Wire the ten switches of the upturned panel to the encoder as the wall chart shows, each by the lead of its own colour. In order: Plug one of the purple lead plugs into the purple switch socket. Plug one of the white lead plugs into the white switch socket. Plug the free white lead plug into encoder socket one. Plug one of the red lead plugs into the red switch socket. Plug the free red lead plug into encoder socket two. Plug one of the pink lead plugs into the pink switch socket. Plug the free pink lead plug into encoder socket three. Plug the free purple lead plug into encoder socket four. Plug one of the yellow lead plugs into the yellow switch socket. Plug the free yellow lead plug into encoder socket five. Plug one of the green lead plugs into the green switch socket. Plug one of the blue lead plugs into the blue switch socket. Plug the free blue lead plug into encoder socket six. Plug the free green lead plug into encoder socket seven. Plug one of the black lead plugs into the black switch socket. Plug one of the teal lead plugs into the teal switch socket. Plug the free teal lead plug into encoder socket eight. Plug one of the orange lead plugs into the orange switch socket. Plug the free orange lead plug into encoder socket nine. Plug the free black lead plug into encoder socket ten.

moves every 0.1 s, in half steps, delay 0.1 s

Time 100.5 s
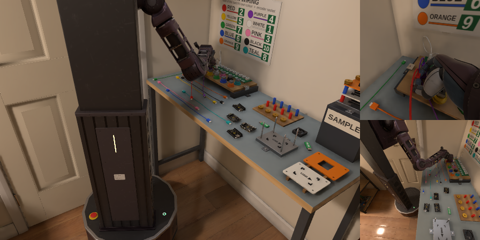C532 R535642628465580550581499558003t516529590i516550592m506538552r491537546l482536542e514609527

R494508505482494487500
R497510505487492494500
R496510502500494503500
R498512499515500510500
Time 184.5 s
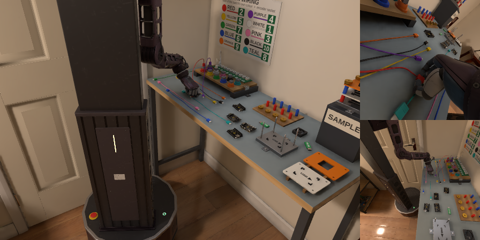C532 R517663567503600504578500438003t514527590i515549590m506537554r492536548l482534544e471591524

Rt502517490i503485491
Rt503518490i503485490m500500499
Ri503484490r499500499l500501499
hold
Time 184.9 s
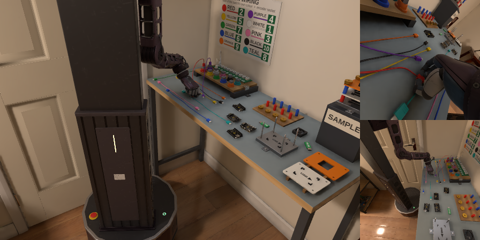C532 R517663567503600504578500438002t514529589i516548591m506538554r492536548l482534544e471591524

Rr500501499
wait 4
R497502500
hold
hold
R500498503498488499500e515498486
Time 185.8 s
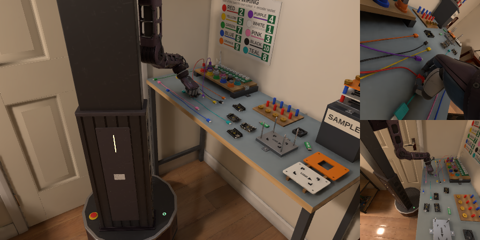C532 R517663567503600504578500438001t515529589i515549591m506537553r492536547l482535543e471591524

R502496504498474499500t502516492i504483489e530496472
R505496503497464500500
R506496502497458500500
R505496503499452502500
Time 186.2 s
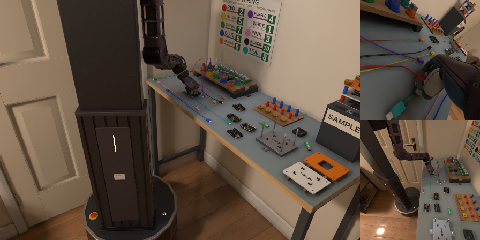C532 R518662568503600503588499453001t515529589i515548592m506537553r492536547l482535543e475590520

R507498505497448500500
R508500506497446500500
R507502505497446500500e548486460
R507502505499450502500e564482465
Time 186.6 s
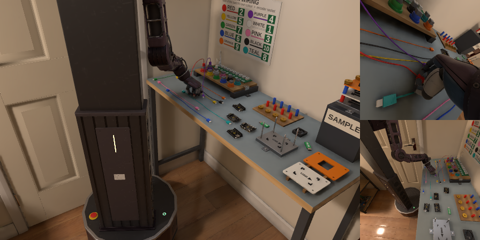C532 R520662569501600502599499488001t515529589i515548592m506537553r492536547l482535543e480588512

R507502505499454502500e567480471
R507504505497460500500
R504504505497466500500e525488486
R500502503499480502500
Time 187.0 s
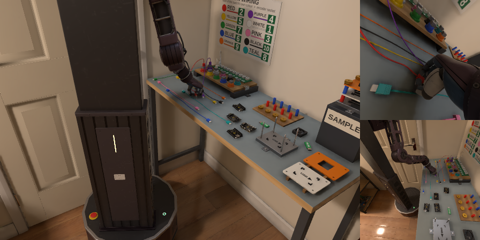C532 R522663569501600500598499519001t515529589i515548592m506537553r492536547l482535543e492585506

hold
hold
R499502502492500497500t502514494i504484489
R499502502483500496500t501512496i503487491
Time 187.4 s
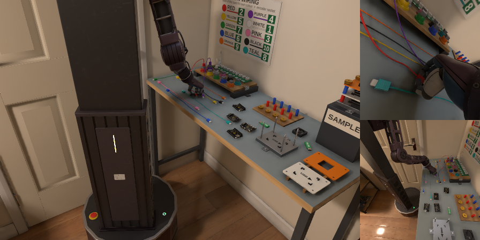C532 R522663569500600500597500525001t515529589i515548592m506537553r492536547l482535543e493584505

R498502503475502494500t501510496i503488492
R498502503471502492500t500509497i502489493
R498502503465502490500t500508497i502491494
R498502503463500491500i501491495
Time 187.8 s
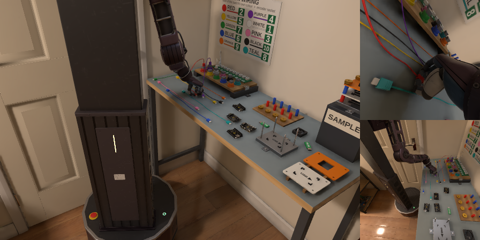C532 R522662569505598483597499525002t515528590i517548591m506537553r492536547l482535543e493585510

R498502503461502489500t501507497i499492495e482516556
R499502502461502489500i501492496e464518558
R499502502461502489500i501493496e437520565
R499502502458502490500t501507498e425516572
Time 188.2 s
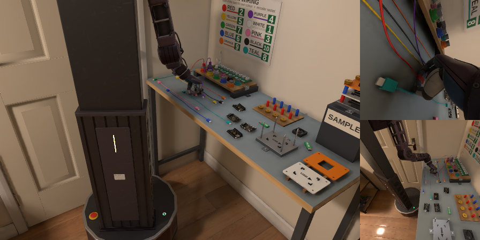C532 R522662569512590458597499525003t514527590i515548591m506537553r492536547l482535543e489588520

R497504500458502490500e430510575
R496504499461500489500e446504577
R496504499464500492500i501494497e461496573
R494504498467500491500e472492571
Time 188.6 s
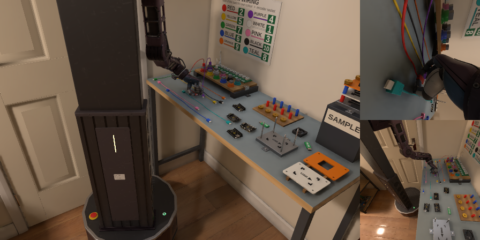C532 R523662568517575436597499525003t514527590i515548590m506537553r492536547l482535543e476591534

R494504498470500494500e484492564
R494504498476500495500t502507498
R494502498485502497500e497494535
hold
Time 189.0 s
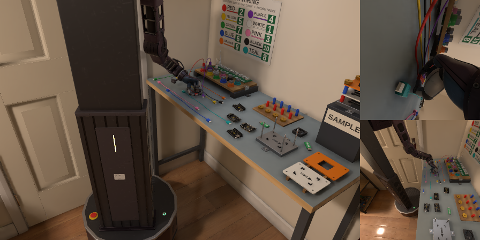C532 R523661568520561424597500526003t514527590i515548591m506537553r492536547l482535543e473589546

hold
hold
R495504497
R496504495500500500500
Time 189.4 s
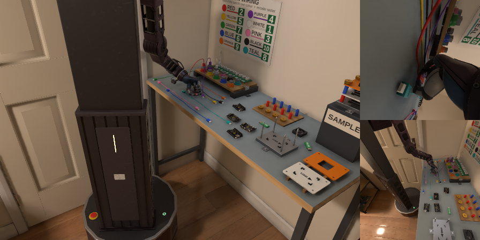C532 R522661568520560423597500525003t514527590i515548591m506537553r492536547l482535543e473589548

R496504492497496500500
R496506488496494499500
R499506484
R499506484
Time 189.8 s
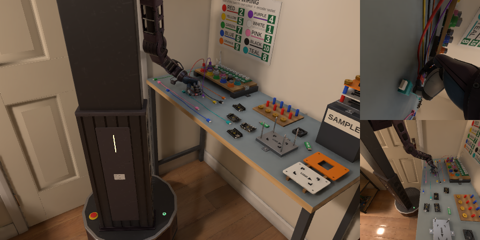C532 R523661568523559423596499528003t514527590i515548590m506537553r492536547l482535543e472589547

R498506486
hold
R497506490
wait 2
R498502496500500500500t502511496i502490495
R497500500t503517492i503485491
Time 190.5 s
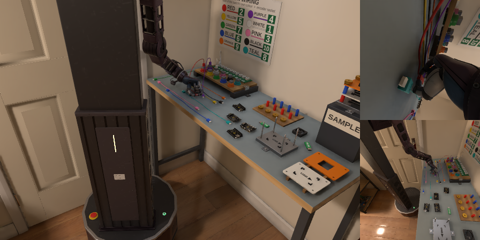C532 R523661567523559423596499528003t514527590i515548590m506537553r492536547l482535543e472589546

R497498500t503518491i503484490
Ri503484490
Ri503484489
hold
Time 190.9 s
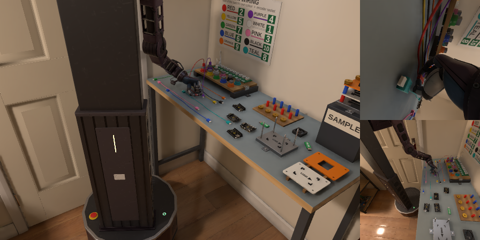C532 R523661567523559423596500529002t514528590i516548591m506537553r492536547l482535543e472590546

hold
R499488502508498503500
R500476507514498508500e494506454
R504464512526496516500e500508434
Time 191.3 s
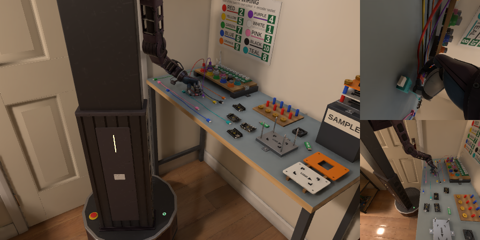C532 R523661567523561424596500529002t514528590i516548591m506537553r492536547l482535543e471590544

R506460519534494521500e512506428
R508456527540492526500e522502427
R509456533542490527500e527498438
R511456537545490527500e522496452
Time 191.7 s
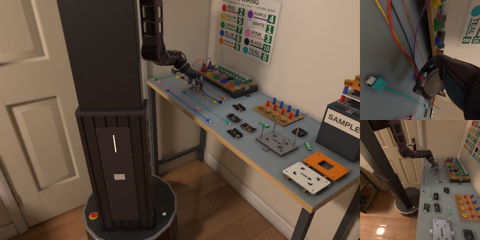C532 R524653571516579440594506533001t515529590i516548591m506537553r492536547l482535543e473591531

R513456536545492527500e519496459
R515454538546494525500e529496462
R518454537546494525500
R523452536548494522500e540490464
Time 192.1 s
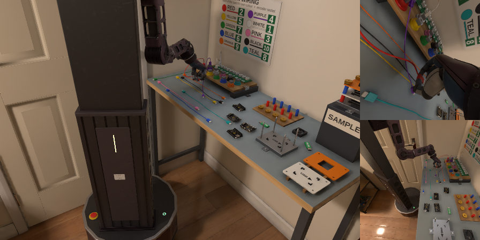C532 R526645580503595468590512542001t515529590i516548591m506537553r492536547l482535543e478590522

R529450535551494519500e556484456
R541444536552496513500e580474446
R548440536552496510500e591466447
R553438543552498513500e583466463
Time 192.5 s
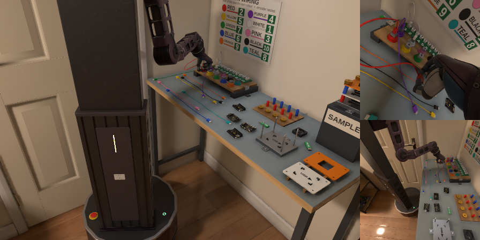C532 R532635588491600502587507549001t515529590i516548591m506537553r492536547l482535543e489587513

R551444549549498517500
R546452552544498521500
R537460551538498522500
R530468548535498520500
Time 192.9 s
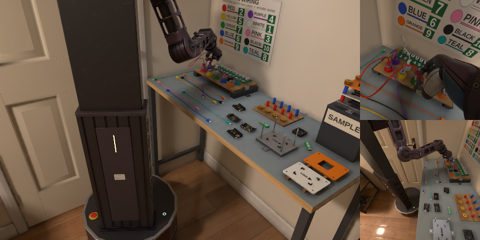C532 R542623599479592534585500552001t515529590i516548591m506537553r492536547l482535543e503582509

R524480542527498517500
R517496534519498511500
R510510524510500507500
R504510512
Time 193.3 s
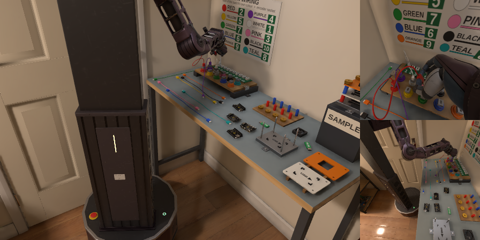C532 R547619608468580550585500553001t514529590i516548591m506537553r492536547l482535543e510579513

hold
Rt503516492i504483488
hold
hold
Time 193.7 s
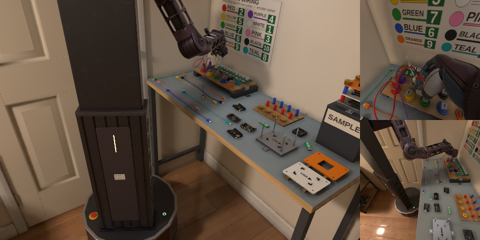C532 R548620609467579552585500553001t515529590i516548591m506537553r492536547l482535543e511579514

R499504502
R497516500e502516501
R497532500e503534500
R497548500e501546498
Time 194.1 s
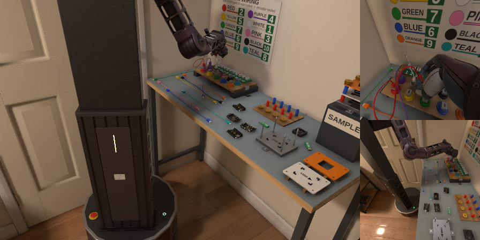C532 R548621609467579552585500553002t515529590i515548591m506537553r492536547l482535543e511580515

R499556502e500546503
R499554502e500546503
R497546500e500544500
R497542500e501544498
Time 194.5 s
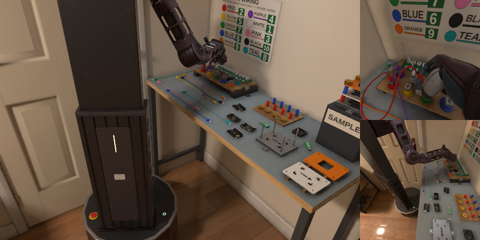C532 R548632609467579552585500553002t515529590i515548591m506537553r492536547l482535543e511589515

R497538500e501544498
R497530500e502540497
Re502522497
hold
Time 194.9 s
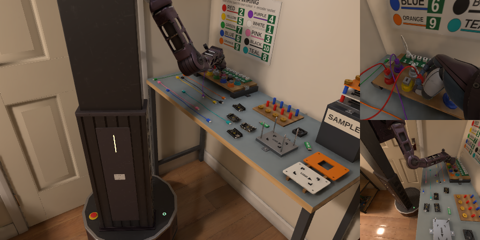C532 R548640609467579552585500553002t515529590i515548591m506537553r492536547l482535543e511598515

hold
hold
hold
R499508502505504493500
